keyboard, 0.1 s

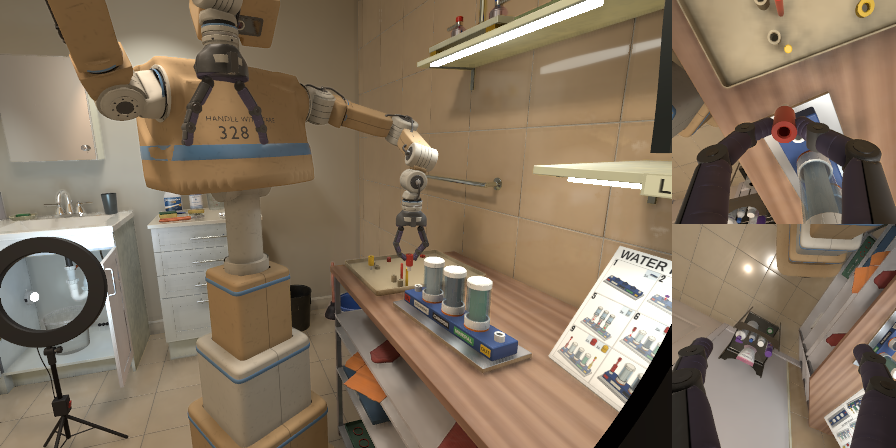R -191 -15 663, 0 100 0, 70 0 71, 126, tips 0 -74 146, 0 74 147. L 221 348 1076, -2 100 2, 100 2 0, 14, tips 0 16 145, 0 -14 146. Base. Camera 1286, 0 22 98, 100 2 0

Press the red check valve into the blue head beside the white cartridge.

L> d5 f3 s15 q2 x14
